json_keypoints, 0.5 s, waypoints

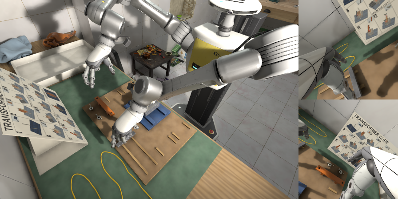R 654 -209 179, 0 0 -100, 100 4 0, 104, tips 9 -9 133, 26 111 135, 7 111 135, -11 44 71. L 712 26 58, 1 -1 -100, -100 -9 -1, 74, tips 9 10 133, 16 -112 134, 7 -47 80, -11 -43 71. Base. Camera 844 303 602, -46 -49 -74, -75 66 3
{"right": {"points": [653.8, -209.5, 299.5, 592.1, -211.6, 179.4, 715.8, -207.1, 179.6], "thumb": [8.9, -9.0, 133.4], "index": [25.9, 111.2, 135.3], "middle": [6.9, 111.1, 135.2], "ring": [-10.7, 43.8, 70.8]}, "left": {"points": [710.3, 26.4, 178.0, 665.2, 21.4, 57.4, 758.6, 30.0, 58.6], "thumb": [8.7, 10.3, 132.7], "index": [16.0, -112.4, 134.2], "middle": [6.9, -47.1, 80.1], "ring": [-10.7, -43.3, 71.4]}, "base": [0.0, 0.0, 0.000]}

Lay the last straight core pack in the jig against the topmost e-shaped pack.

{"right": {"points": [654.1, -210.6, 299.2, 592.7, -212.6, 179.0, 716.3, -207.3, 179.5], "thumb": [8.5, -9.0, 133.5], "index": [26.1, 111.6, 135.3], "middle": [6.9, 111.0, 135.2], "ring": [-10.7, 44.2, 70.3]}, "left": {"points": [710.8, 25.4, 152.8, 665.6, 21.8, 32.3, 758.8, 30.0, 33.4], "thumb": [9.0, 10.4, 133.5], "index": [15.9, -112.5, 134.3], "middle": [6.9, -47.1, 80.2], "ring": [-10.8, -43.3, 71.5]}, "base": [0.0, 0.2, 0.000]}
